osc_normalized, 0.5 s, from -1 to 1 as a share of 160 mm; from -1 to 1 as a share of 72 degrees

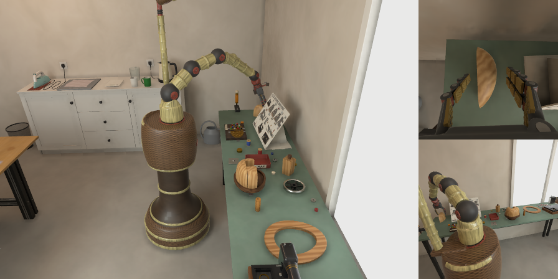R 722 506 107, 35 5 -93, 15 -99 0, 87. Base. Camera 458 -1891 1083, -8 87 -48, 100 7 -3

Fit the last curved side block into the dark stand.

[0.076, 0.014, -0.232, -0.001, -0.003, -0.003, -0.05, 0.000, 0.000, 0.000]
